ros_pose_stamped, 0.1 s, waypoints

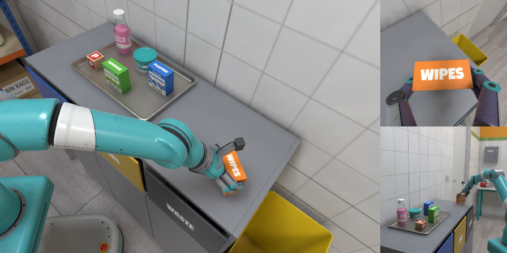R 80 -605 79, 11 -66 -74, -99 -16 0, 73, tips 0 -46 123, 10 42 124, -10 42 123. Camera -171 -442 599, 59 -12 -80, -9 -99 8
pose: {position: {x: 0.0798, y: -0.6048, z: 0.0794}, orientation: {x: 0.711, y: -0.603, z: 0.275, w: 0.233}}
gripper: {position: 0.0735}
thumb: {thumb_x: 0.0000, thumb_y: -0.0457, thumb_z: 0.1226}
index: {index_x: 0.0097, index_y: 0.0422, index_z: 0.1235}
middle: {middle_x: -0.0097, middle_y: 0.0421, middle_z: 0.1231}

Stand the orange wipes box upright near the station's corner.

pose: {position: {x: 0.0800, y: -0.6044, z: 0.0704}, orientation: {x: 0.711, y: -0.602, z: 0.277, w: 0.234}}
gripper: {position: 0.0590}
thumb: {thumb_x: 0.0000, thumb_y: -0.0286, thumb_z: 0.1222}
index: {index_x: 0.0097, index_y: 0.0261, index_z: 0.1227}
middle: {middle_x: -0.0097, middle_y: 0.0259, middle_z: 0.1222}
